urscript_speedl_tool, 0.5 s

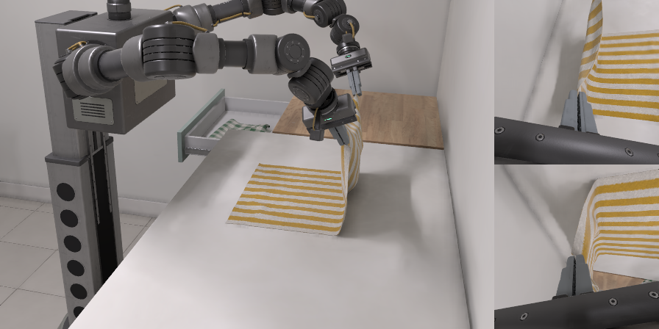R 228 497 1262, 44 79 43, -90 38 24, 2. L 323 497 1633, 12 71 -69, -90 38 23, 2. Base. Camera 1596, 0 41 91, 100 -1 0

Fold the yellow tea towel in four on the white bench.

speedl(in_tool([-0.019, 0.117, -0.043, 0.00, 0.05, -0.01]), a=5) # right
rq_move(253) # right
speedl(in_tool([0.033, 0.118, -0.030, 0.00, -0.04, 0.00]), a=5) # left
rq_move(255) # left
set_base([0.000, 0.000, 0.000])
